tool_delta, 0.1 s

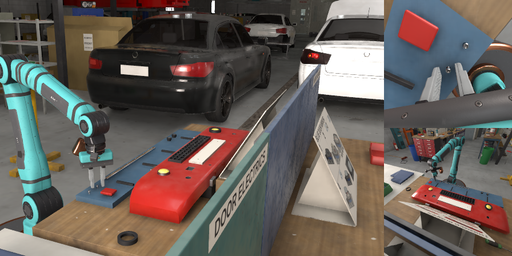R -330 601 1315, 0 100 0, -92 0 -39, 26. Camera 619, 1 28 96, 100 -2 0

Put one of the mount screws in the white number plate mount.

R500500500500500500476
